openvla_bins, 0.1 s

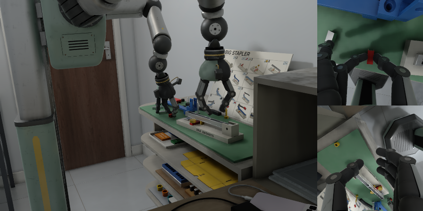R 172 6 966, 6 97 25, -100 6 -2, 26, tips 0 -23 145, 23 21 147, 0 21 147, -23 21 147. L 58 33 1395, 26 88 41, 56 20 -80, 8, tips 0 14 144, 23 -78 145, 0 -11 145, -23 -84 143. Base. Camera 1203, -6 -97 -25

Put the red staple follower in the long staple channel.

128 128 128 128 128 128 52 128 128 128 128 128 128 128 128 128 128 128 128 126 119 121 130 138 132 0 128 128 128 128 128 128 128 128 128 128 128 128 128 128 128
